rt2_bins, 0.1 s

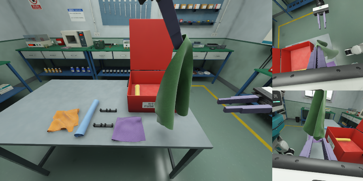R 410 -345 1063, 17 95 -26, 98 -18 0, 34. L 439 -115 1276, 12 -56 -82, -98 8 -20, 2. Base. Head 0 36. Camera 157 0 1318, 81 0 -59, 0 -100 0

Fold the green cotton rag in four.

0 128 128 128 128 128 128 187 128 128 128 131 123 118 255 128 128 128 128 128
